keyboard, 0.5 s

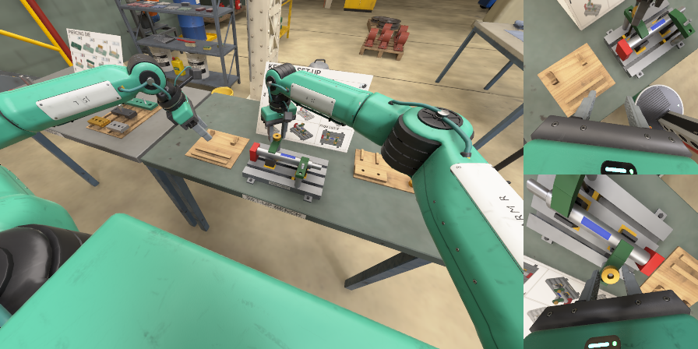R 57 443 542, 0 100 1, -93 1 -37, 41. L -183 371 481, 39 90 18, 41 0 -91, 55. Base. Camera 561, 0 78 63, 100 0 0

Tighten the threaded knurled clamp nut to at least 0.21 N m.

R> d1 x40
